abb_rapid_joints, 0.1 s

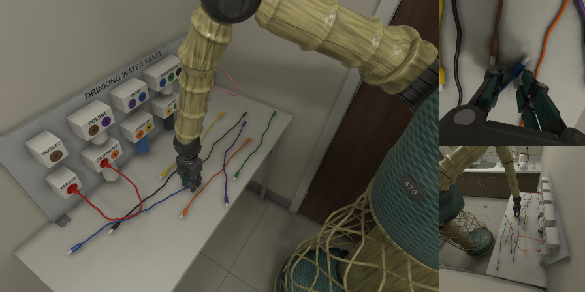R joints 116 4 -13 108 37 -12 94, 634 -371 29, -3 -4 -100, -64 77 -1, 29. Torso joints 782. Base. Camera 683 231 867, -17 -67 -72, -98 20 4
MoveAbsJ [115.9,4.4,-12.7,108.1,37.1,-11.9,94.1], vmax, fine, tool0;
g_MoveTo 29.2;
Set_torso [782.2];
Set_base [0.0,0.0,0.0];

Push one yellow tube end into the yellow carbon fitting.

MoveAbsJ [117.8,5.5,-12.2,108.9,30.0,-11.4,85.1], vmax, fine, tool0;
